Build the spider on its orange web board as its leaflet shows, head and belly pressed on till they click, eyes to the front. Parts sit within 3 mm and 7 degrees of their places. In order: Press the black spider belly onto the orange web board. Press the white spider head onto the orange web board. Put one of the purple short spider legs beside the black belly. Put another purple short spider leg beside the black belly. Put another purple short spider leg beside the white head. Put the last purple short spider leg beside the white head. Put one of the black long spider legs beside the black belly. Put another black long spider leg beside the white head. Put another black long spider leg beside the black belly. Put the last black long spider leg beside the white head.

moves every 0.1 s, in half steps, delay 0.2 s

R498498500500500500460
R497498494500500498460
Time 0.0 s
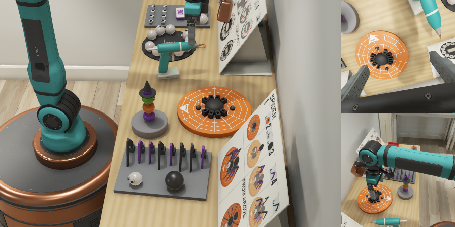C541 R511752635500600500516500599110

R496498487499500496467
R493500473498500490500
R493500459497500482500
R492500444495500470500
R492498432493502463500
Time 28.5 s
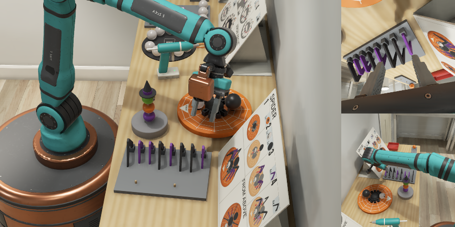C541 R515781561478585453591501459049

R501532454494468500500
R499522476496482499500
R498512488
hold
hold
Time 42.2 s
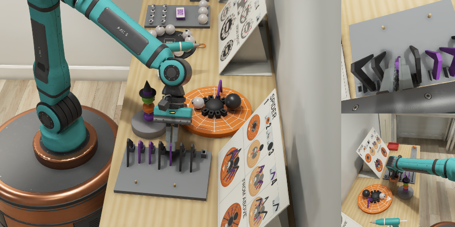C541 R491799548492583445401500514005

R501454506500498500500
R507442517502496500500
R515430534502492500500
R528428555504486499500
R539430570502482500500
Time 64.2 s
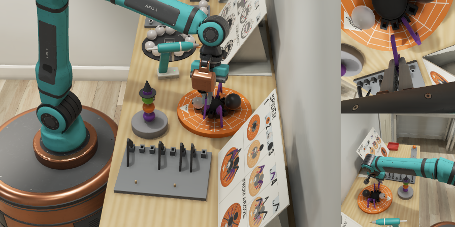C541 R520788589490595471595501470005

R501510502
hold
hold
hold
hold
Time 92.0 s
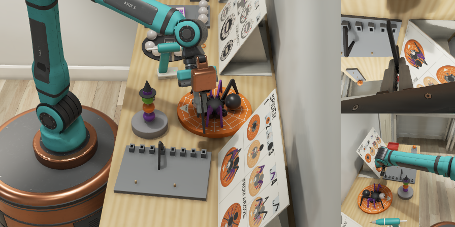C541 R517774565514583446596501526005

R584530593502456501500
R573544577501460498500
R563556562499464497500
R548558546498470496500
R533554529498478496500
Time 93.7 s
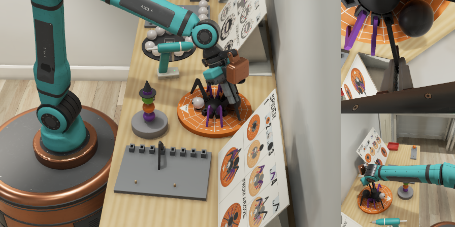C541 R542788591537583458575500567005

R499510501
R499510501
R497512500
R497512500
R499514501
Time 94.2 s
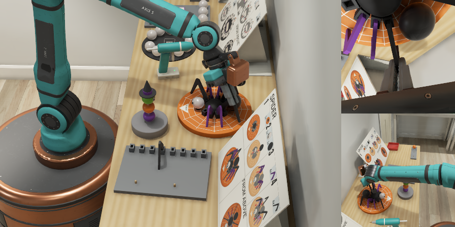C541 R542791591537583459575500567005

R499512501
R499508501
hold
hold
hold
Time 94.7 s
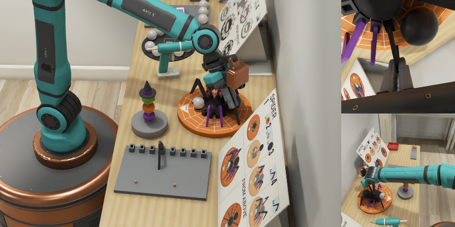C541 R542793591537583459575500567005

R499500501500500500515
hold
hold
hold
R496492502
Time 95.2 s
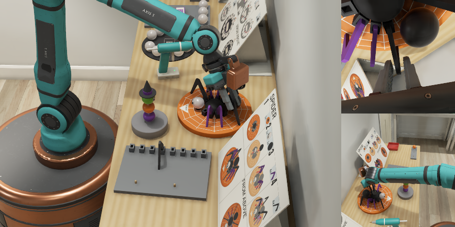C541 R542794591537583459575500567020

R495482503
R492468506
R486450509
R473436503500504500500
R454424491500512500500
R430422473500522500500
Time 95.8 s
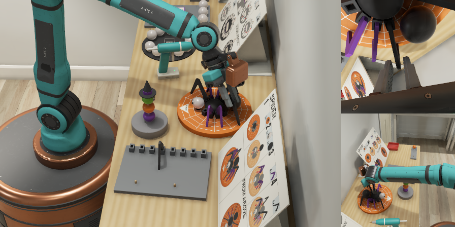C541 R541790592537583459575500567020

R407432452498532499500
R390446432498540499500
R382462418497546500500
R377476410497548501500
R376490407499550502500
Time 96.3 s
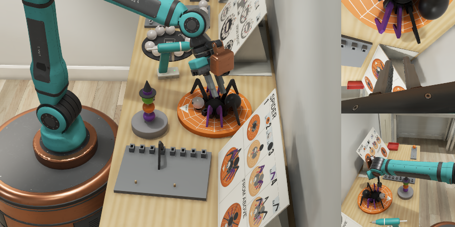C541 R528776586530583453584500554020

R378502408502550501500
R384516408504552501500
R391530413503552503500
R399542418503552503500
R409546424502548502500
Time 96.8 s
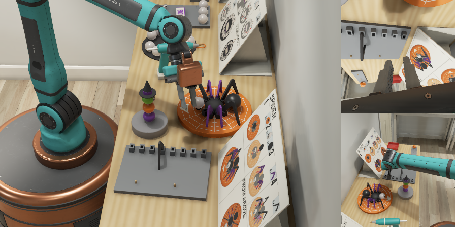C541 R504775567514583447597499524020

R422548434502544502500
R439544448500534502500
R459538463500522502500
R476526478500512500500
R489514491500506500500
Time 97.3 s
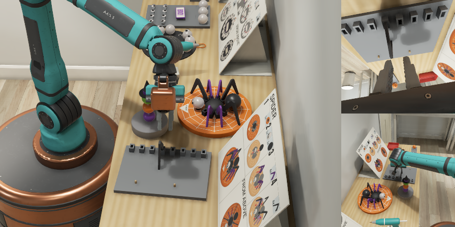C541 R487784553496585447600500492020

hold
hold
hold
R498504498
R495512495
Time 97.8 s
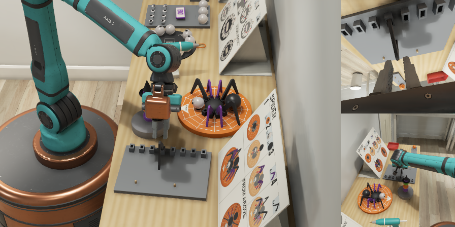C541 R484787550492585448599500486020

R495528491
R494538489
R497538490
R497530492
R497516496
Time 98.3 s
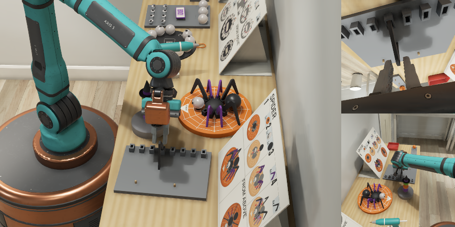C541 R483792548492585448599500486020

hold
hold
hold
R498498502500500500480
hold
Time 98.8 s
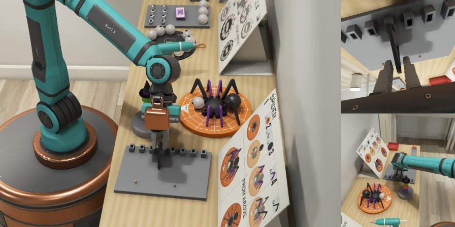C541 R483795547492585447599500486020

hold
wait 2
R498490502
R500478502
R500464502
R503450506500502500500
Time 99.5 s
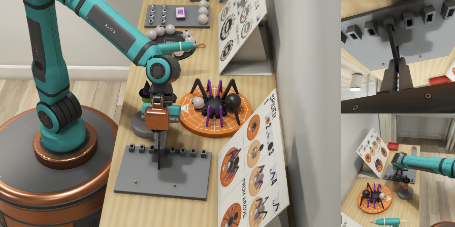C541 R483795547492585448599501486005

R509440521500508500500
R522434539500516500500
R536430563500526500500
R548430581502534500500
R557440598502540500500
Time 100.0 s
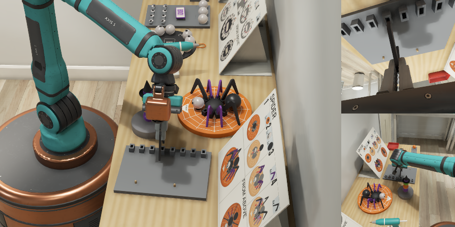C541 R485786550491585448599500483005

R566456609504544499500
R569476616504546499500
R572494618502546499500
R569514614501548502500
R562532605499548503500
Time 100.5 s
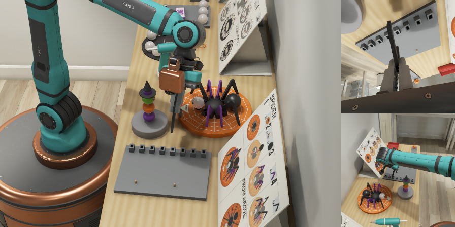C541 R496776568478585453590500457005

R554546592499544503500
R545550578500538503500
R532548557500530500500
R520544539500520500500
R510534521
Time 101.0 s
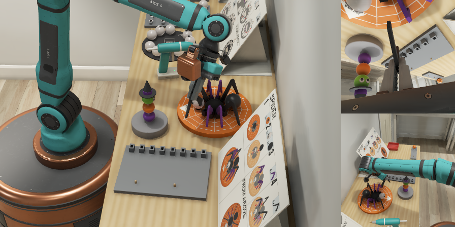C541 R509781588464585461573500432005

R502520510
R500510503500502500500
R499504501
hold
hold
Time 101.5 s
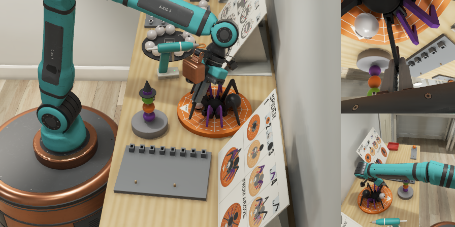C541 R511788593460585464567500426005

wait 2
R499500501
R499504501501502499500
R499506501
R497510500
R497510500
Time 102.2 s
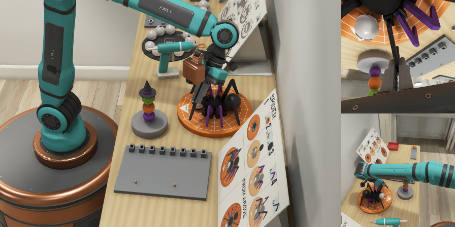C541 R511789593460585465566500425005

R499512501
R499512501
R499514501
R499514501
R499512501
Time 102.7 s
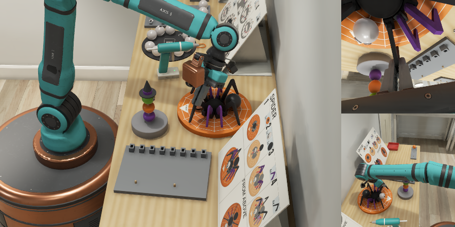C541 R511792593460585465566500425005

hold
hold
hold
R499500501501500499519
hold
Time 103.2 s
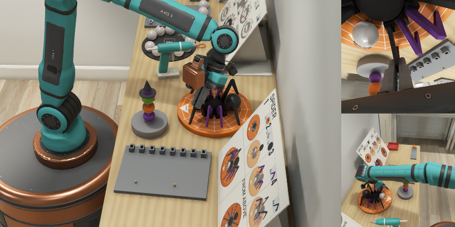C541 R511793593460585465566500425005

hold
R497498500
R499492501
R500484503
R506468508500496500500
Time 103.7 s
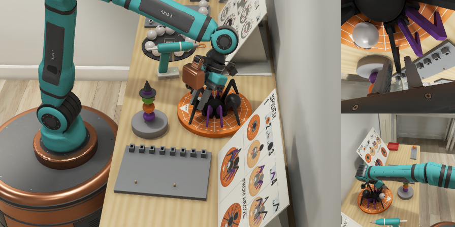C541 R511794593460585465566500425024

R514450515501492499500
R523436526503482497500
R533426538504472496500
R542420554506462494500
R549416569506456494500
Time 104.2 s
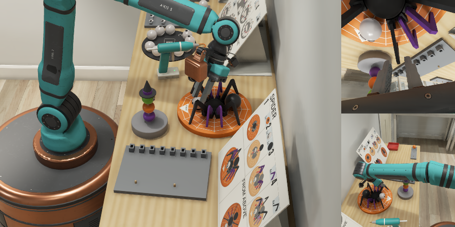C541 R514786596463586464570500429024

R557414578508454493500
R558416584508452494500
R555422581508456495500
R548430572509462495500
R538444555507472497500
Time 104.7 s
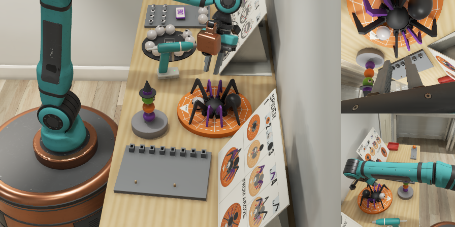C541 R525769610478589459589500454024

R525458539
R515472524502492499500
R507484513502496499500
R502492506
hold
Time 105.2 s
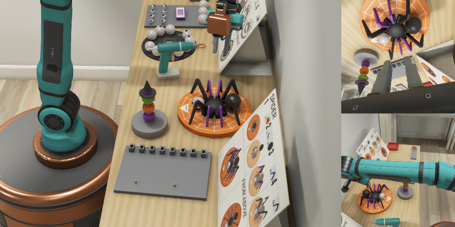C541 R532760619486590460595501468024

hold
hold
hold
R497498499
hold
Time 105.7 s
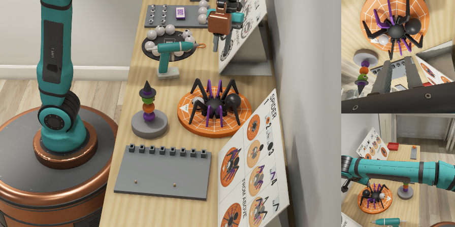C541 R532760620486591460595500469024

hold
R497498499
hold
hold
hold
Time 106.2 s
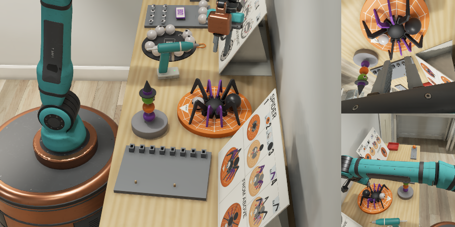C541 R532760619486591460595500469024

done
